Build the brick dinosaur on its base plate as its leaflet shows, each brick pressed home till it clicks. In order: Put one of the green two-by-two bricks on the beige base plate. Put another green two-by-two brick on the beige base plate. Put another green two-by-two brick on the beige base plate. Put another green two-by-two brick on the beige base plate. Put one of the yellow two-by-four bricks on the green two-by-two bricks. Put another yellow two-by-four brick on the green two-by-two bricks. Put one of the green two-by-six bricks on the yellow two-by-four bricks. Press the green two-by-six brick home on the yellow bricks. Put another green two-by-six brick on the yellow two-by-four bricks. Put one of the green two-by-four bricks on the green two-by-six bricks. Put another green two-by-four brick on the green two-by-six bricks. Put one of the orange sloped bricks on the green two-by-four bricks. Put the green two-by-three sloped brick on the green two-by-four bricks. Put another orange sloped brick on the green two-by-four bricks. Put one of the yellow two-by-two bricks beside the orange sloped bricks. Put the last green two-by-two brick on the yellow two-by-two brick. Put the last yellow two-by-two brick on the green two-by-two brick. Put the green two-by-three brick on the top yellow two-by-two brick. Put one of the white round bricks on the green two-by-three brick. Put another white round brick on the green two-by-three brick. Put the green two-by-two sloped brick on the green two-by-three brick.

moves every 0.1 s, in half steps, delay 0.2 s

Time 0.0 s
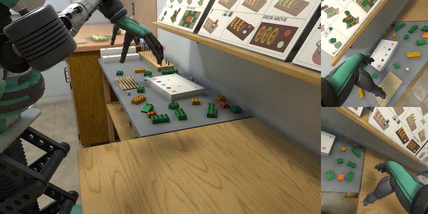C523 R481546455500600500600500495096t515488623i521606624m504606625r487607622l472604602e441516374 L458553565500600500400500506096t515512623i521394624m504394625r487393622l472396602e372561576

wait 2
Li501500500r500511501l500502501
Li502500500m501500500r500542494l502524507
Lm502500500r502564467l506554496
Li502500500m502500500r503552448l507562468
Lr502523454l504539454
Lr501503475l502512463
Ll500499483
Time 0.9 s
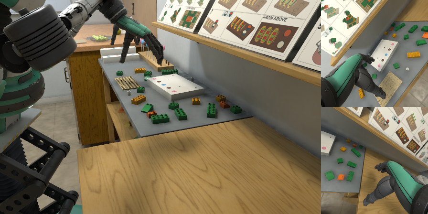C523 R481546455500600500600500495096t515488623i521606624m504606625r487607622l472604602e441516374 L458553565500600500400500506096t515512623i523394624m506394625r489457592l477449598e372561576

hold
Lr500500499
Ri501500500r500489501l500498501 Lr500500499l501500499
Ri502500500m501500500r500458494l502476507
Rm502500500r502436467l506446496
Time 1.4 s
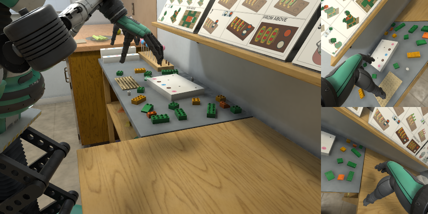C523 R481546455500600500600500495096t515488623i521606624m504606625r487606622l472604602e441516374 L458553565500600500400500506096t515512623i524395624m506394625r490460567l478461560e372561576

Rm502500500r503448447l507438468
Ri501500500r502475456l504461454
Rl502488462
Rl500500484
Rt500501500i500499500m500499500r500501495l501500495
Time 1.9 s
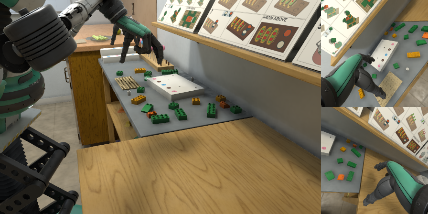C523 R481546455500600500600500495096t515488623i523605624m506606625r490539572l478538570e441516374 L458553565500600500400500506096t515512623i524395624m506394625r490460566l479461560e372561576

R484498501
R461498502
R437498502l500501499
R423500502e491484494
R436500501e490480495
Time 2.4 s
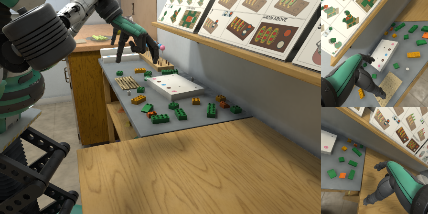C523 R476546455500600500600500495096t515489623i524604624m506606625r490540567l479538560e441516374 L458553565500600500400500506096t515512623i524395624m506394625r490460566l479461560e372561576

R468498499500500500500e492486495
hold
hold
hold
hold
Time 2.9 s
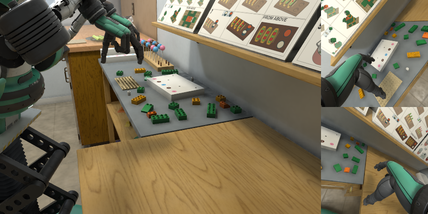C523 R466546455500600500600500495096t515489623i524604624m506605625r490540566l479539560e439513372 L458553565500600500400500506096t515512623i524395624m506394625r490460566l479461560e372561576

hold
R498498501
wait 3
B500502501
B501508505
B502517511
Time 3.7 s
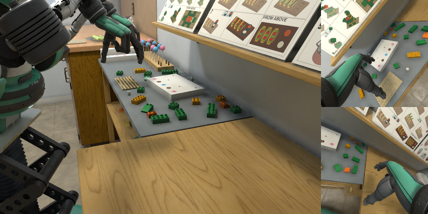C523 R466546455500600500600500495096t515489623i524604624m506605625r490540566l479539560e439513373 L458553565500600500400500506096t515512623i524395624m506394625r490460566l479461560e372561576

R500500507 B504527517
B505537523
L500502507 B506546528
B506552533
B506557536
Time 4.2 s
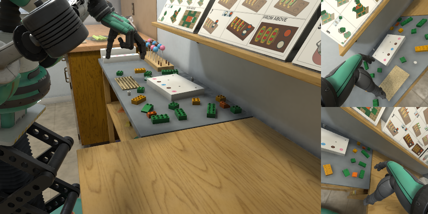C523 R468546473500600500600500501096t515489623i524604624m506605625r490540566l479539560e444513386 L453553583500600500400500500096t515512623i524395624m506394625r490460566l479461560e368561586

B506562539
L498500501 B507565540
B507565541
B507563540
B507561538
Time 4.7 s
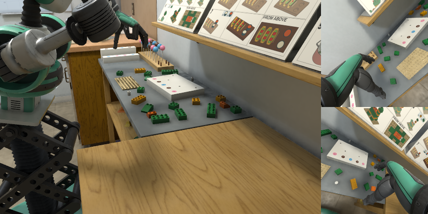C523 R467546518500600500599500514096t515489623i524604624m506605625r490540566l479539560e456513427 L439553624500600500401500487096t515512623i524395624m506394625r490460566l479461560e354561616

B507557535
B506551531
B505543527
B504534522
B503525516
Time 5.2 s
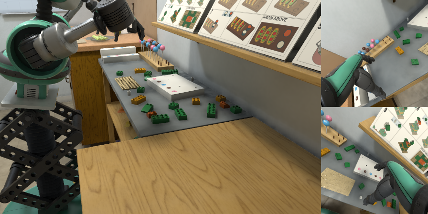C523 R463546557500600500597500525096t515489623i524604624m506605625r490540566l479539560e462513470 L422553659500600500403500476096t515512623i524395624m506394625r490460566l479461560e337561643

B502515509
hold
hold
hold
hold
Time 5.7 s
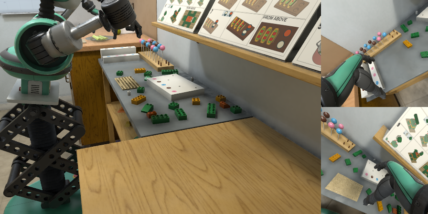C523 R459546573500600499595500530096t515489623i524604624m506605625r490540566l479539560e463512486 L413553673500600500404500471096t515512623i524395624m506394625r490460566l479461560e329561653

hold
hold
hold
hold
hold
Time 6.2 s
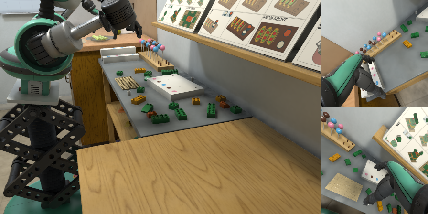C523 R459546573500600500595500530096t515489623i524604624m506605625r490540566l479539560e463513486 L413553673500600500404500471096t515512623i524395624m506394625r490460566l479461560e329561653

hold
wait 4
L501502497500502500500
L504504495498506501500
L509508492498510501500e508508502
L511512488497514502500e515508505
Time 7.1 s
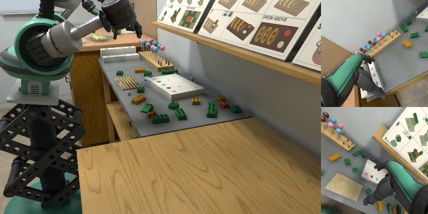C523 R459546572500600500595500530096t515489623i524604624m506605625r490540566l479539560e463513486 L414553673500600500404500471096t515512623i524395624m506394625r490460566l479461560e329561653

L515518483497520502500e514514503
L519522478496526505500e518512505
L523524473497530502500e522512505
L525526469495534503500e526514507
L529526464495538503500e529516508
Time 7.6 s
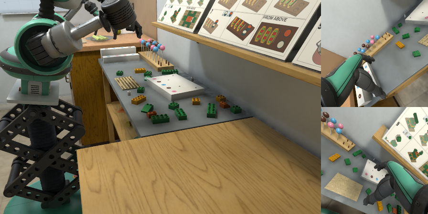C523 R459546572500600500595500530096t515489623i524604624m506605625r490540566l479539560e463512486 L417557669497600498401497486096t515512623i524395624m506394625r490460566l479461560e333563654

L532526461497544502500e534514509
L533524455496548500500e536512508
L535526451496550500500e539512508
L536522448497552499500e543510508
L535522447499554498500e543508508
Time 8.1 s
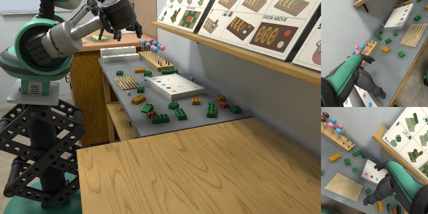C523 R459546572500600500595500530096t515489623i524604624m506605625r490540566l479539560e463513486 L424564659493600496402494521096t515512623i524395624m506394625r490460566l479461560e340566656

L534518442498556497500e546506509
L531516442498558497500e546502509
L530514443498558494500e548498507
L526512445498558494500e545494507
L523512447500558496500e545492507
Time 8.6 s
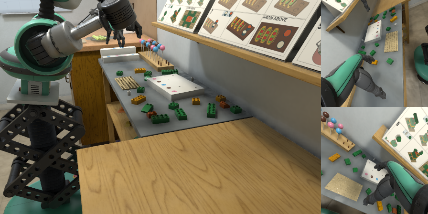C523 R459546572500600500595500530096t515489623i524604624m506605625r490540566l479539560e463513486 L433569646492600498423495564096t515512623i524395624m506394625r490460566l479461560e352567658

L520508449500556496500e545488507
L517508453500552496500e539484506
L515508457500550496500e535482506
L511506462500546496500e532478506
L507506467498542497500e527478504
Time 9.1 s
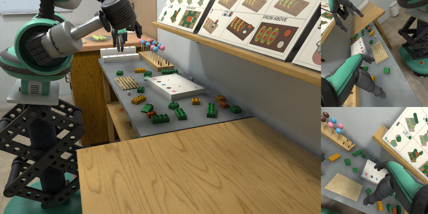C523 R459546572500600500595500530096t515489623i524604624m506605625r490540566l479539560e463513486 L438572634495600501459497591096t515512623i524395624m506394625r490460566l479461560e363564660

L506504472498540497500e524476504
L504506476498536497500e521476503
L501506480499532498500e517478504
L502504484499526498500e516480502
L501502487499522498500e511482502
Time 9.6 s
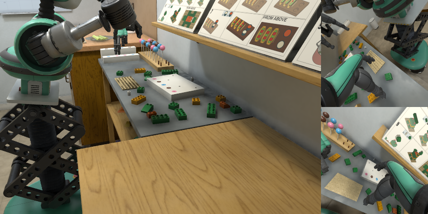C523 R459546572500600500595500530096t515489623i524604624m506605625r490540566l479539560e463512486 L440574625499600501497498600096t515512623i524395624m506394625r490460566l479461560e371558661

L499502491497520499500e513484501
L498502494498516501500e508486502
L500500496500512500500
L500500496500508500500
hold
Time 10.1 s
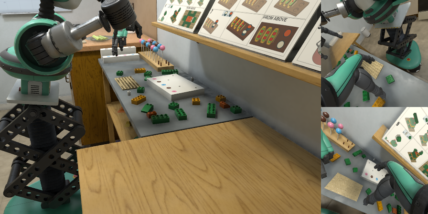C523 R459546572500600500595500530096t515489623i524604624m506605625r490540566l479539560e463513486 L441575622500600500519500598096t515512623i524395624m506394625r490460566l479461560e374554662

Le498494501
hold
hold
hold
hold
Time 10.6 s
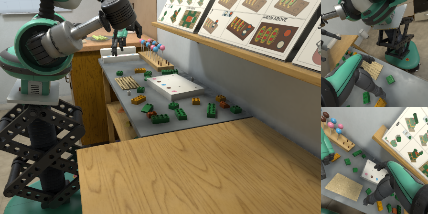C523 R459546572500600500595500530096t515489623i524604624m506605625r490540566l479539560e463512486 L441575621500600500523500597096t515512623i524395624m506394625r490460566l479461560e375553662

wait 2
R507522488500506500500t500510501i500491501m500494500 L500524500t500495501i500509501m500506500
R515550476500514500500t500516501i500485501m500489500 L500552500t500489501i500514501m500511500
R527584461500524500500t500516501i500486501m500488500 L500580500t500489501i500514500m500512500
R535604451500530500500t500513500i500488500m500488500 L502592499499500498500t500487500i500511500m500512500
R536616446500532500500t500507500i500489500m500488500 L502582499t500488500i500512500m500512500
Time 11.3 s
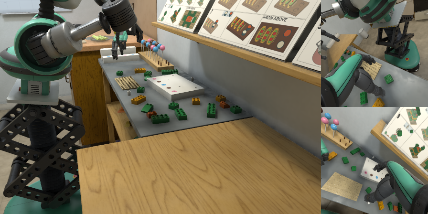C523 R461552569500600500597500524080t515501624i524593625m506598625r490540566l479539560e463514484 L441582621500600500523500597086t515505624i524406626m506402625r490460566l479461560e373554662

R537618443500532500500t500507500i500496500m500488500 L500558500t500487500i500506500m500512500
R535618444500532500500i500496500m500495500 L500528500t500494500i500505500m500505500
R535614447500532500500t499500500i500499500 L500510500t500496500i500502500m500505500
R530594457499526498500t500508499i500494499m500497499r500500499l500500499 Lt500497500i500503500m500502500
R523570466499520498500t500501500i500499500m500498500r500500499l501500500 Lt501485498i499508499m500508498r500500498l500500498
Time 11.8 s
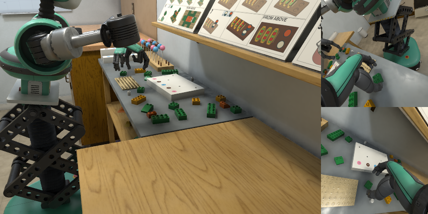C523 R471582556500600500600500496055t515512624i524582626m506583625r490540566l479539560e467527475 L441597621500600500523500597056t515489624i524418625m506417625r490460566l479461560e370558661

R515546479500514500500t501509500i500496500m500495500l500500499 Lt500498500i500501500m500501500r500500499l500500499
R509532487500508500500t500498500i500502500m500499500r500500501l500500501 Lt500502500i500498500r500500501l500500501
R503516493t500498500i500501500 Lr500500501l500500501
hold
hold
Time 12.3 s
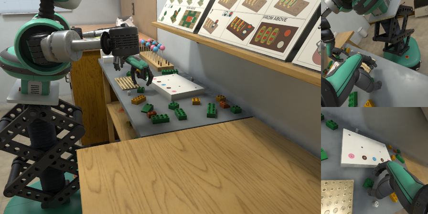C523 R475597549500600500598500482047t515517624i524579625m506579625r490540566l478539559e467535472 L441597621500600500523500597049t515485624i524421625m506420625r490460566l479461560e370558661

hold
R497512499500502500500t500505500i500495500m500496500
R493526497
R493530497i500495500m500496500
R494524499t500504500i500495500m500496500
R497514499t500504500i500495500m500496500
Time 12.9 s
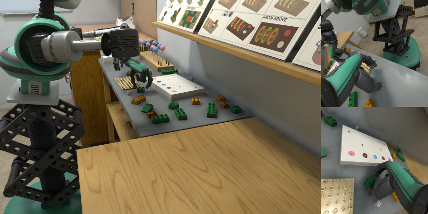C523 R475600548500600500598500481043t515518624i524576625m506576625r490540567l478539560e467537472 L441597621500600500523500597052t515487624i524420625m506420625r490460566l479461560e370558661

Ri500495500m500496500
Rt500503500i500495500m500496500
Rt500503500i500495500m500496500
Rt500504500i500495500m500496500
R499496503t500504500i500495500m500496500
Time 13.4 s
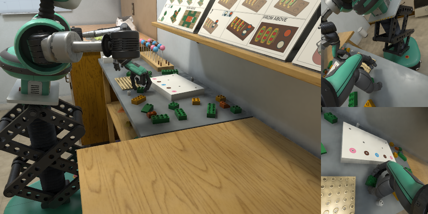C523 R474603548500600500598500481032t515522624i524568625m506570625r490540567l478539560e468538472 L441597621500600500523500597052t515487624i524420625m506420625r490460566l479461560e370558661

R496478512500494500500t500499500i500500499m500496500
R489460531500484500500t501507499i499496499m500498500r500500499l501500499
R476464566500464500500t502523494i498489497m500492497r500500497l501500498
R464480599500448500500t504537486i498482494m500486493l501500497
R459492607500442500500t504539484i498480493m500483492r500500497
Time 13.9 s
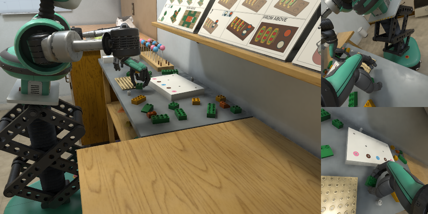C523 R473598553500600500599500488028t515523625i523566625m506567625r490540566l479539560e468536473 L441597621500600500523500597052t515487624i524420625m506420625r490460566l479461560e370558661

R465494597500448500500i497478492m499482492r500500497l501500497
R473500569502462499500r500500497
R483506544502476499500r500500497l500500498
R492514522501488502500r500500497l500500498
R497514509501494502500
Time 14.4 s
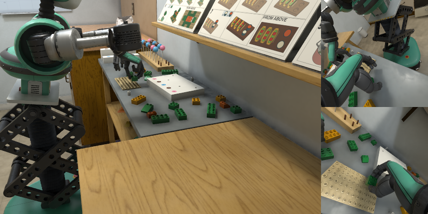C523 R465596575500600499596500529025t515526624i523566625m506566625r490540561l479539555e468535488 L441597621500600500523500597052t515487624i524420625m506420625r490460566l479461560e370558661

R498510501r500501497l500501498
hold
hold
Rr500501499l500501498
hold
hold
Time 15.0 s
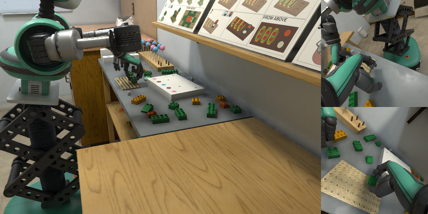C523 R464599577500600500594500533025t515526624i523566625m505566625r490541557l478541552e468536489 L441597621500600500523500597052t515487624i524420625m506420625r490460566l479461560e370558661

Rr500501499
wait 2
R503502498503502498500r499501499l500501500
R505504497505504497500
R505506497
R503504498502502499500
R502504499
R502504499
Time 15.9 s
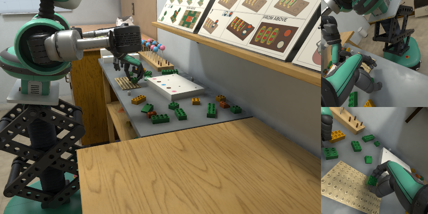C523 R465600577501600502595498531025t515526624i523566625m505566625r490543556l478542551e468536489 L441597621500600500523500597052t515487624i524420625m506420625r490460566l479461560e370558661

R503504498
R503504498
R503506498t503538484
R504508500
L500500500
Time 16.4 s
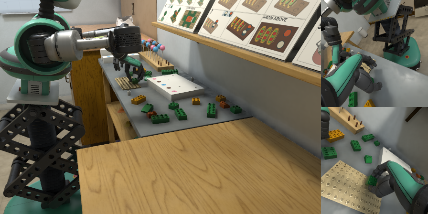C523 R466601576501600502595498531025t515526624i523566625m505566625r490543556l478542551e469537488 L441597621500600500523500597052t515487624i524420625m506420625r490460566l479461560e370558661

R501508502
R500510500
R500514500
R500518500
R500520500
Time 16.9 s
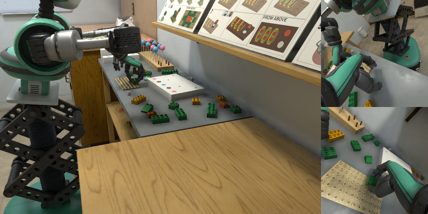C523 R466601577501600502595498531025t515526624i523565625m505566625r490543556l478542551e468537488 L440597621500600500523500597052t515487624i524420625m506420625r490460566l479461560e370558661

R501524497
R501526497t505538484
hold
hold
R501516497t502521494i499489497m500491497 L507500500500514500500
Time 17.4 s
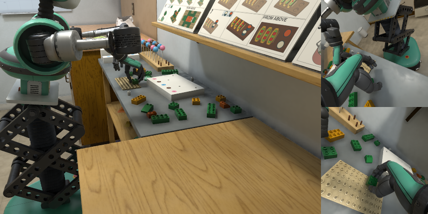C523 R466602577502600503595497531025t514526624i522565625m505566624r490543556l478542551e469538488 L440597621500600500523500597052t515487624i524420625m506420625r490460566l479461560e370558661

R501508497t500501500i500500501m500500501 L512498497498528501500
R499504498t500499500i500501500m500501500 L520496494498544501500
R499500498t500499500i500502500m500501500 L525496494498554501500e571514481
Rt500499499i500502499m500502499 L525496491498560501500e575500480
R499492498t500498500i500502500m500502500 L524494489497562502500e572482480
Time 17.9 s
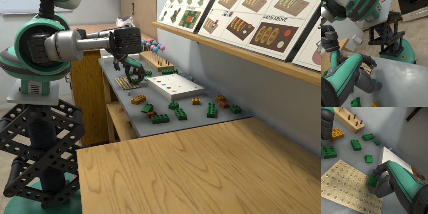C523 R466602577501600502595498531029t514523625i523567626m505568625r490543556l478542551e469538488 L443597621500600499544501590052t515487624i524420625m506420625r490460566l479461560e377561660

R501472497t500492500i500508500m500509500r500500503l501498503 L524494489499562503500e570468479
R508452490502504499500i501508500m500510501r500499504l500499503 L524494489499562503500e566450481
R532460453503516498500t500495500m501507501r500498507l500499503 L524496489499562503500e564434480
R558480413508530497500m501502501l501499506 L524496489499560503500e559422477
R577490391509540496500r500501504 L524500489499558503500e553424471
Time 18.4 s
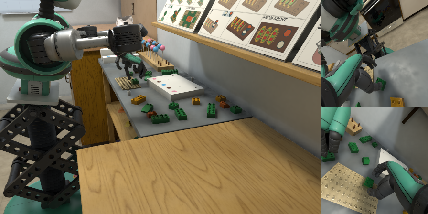C523 R467596575502600503596497529045t514516624i523575625m505577625r490542559l478541553e468535487 L449596618497600497584504554052t515487624i524420625m506420625r490460566l479461560e395555655

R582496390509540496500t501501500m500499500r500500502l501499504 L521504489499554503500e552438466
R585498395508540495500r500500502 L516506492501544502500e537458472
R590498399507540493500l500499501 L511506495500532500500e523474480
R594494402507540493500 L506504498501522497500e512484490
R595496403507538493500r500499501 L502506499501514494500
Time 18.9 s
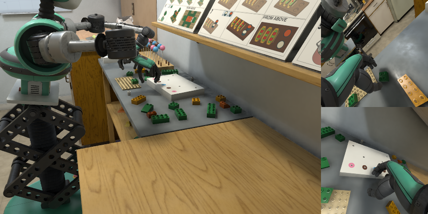C523 R487594549508599510600493495046t515516624i524577625m506577626r490541565l479539559e465535463 L454596616494600499599506511052t515487624i524420625m506420625r490460566l479461560e408539647

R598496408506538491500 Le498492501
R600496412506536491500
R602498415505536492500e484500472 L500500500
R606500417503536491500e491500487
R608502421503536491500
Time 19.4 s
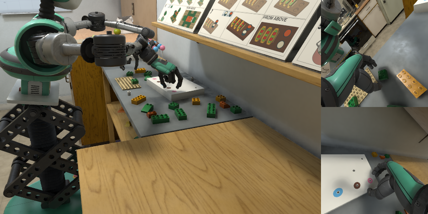C523 R512593525518598512592488463045t515517624i524577625m506577626r490540566l478539559e459537448 L455597616496600500600504502052t515487624i524420625m506420625r490460566l479461560e409536646

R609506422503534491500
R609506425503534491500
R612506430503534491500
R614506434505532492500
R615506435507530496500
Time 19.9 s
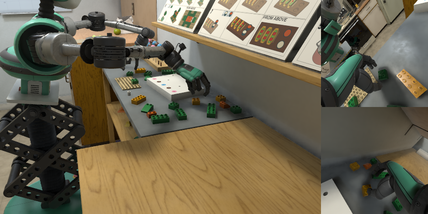C523 R540594504527596509575484436045t515517624i524577625m506577626r490540566l478539559e458539447 L455597616496600500600504503052t515487624i524420625m506420625r490460566l479461560e409536646

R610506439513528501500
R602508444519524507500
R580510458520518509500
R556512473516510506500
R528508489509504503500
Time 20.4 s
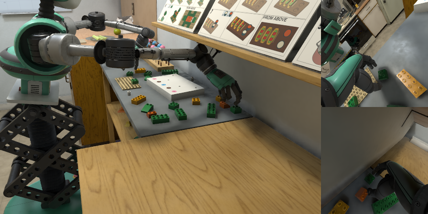C523 R568596488527595512557494418045t515517624i524577625m506577626r490540566l478539559e464542460 L455597616496600500600504503052t515487624i524420625m506420625r490460566l479461560e409536646

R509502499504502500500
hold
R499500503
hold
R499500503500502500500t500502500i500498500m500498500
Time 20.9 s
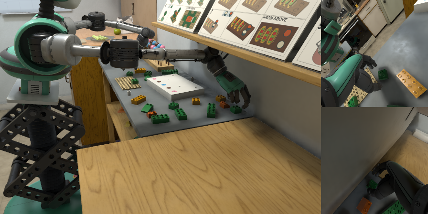C523 R573597486526595517555500416045t515517624i524577625m506577626r490540566l478539559e467544468 L455597616496600500600504503052t515487624i524420625m506420625r490460566l479461560e409536646

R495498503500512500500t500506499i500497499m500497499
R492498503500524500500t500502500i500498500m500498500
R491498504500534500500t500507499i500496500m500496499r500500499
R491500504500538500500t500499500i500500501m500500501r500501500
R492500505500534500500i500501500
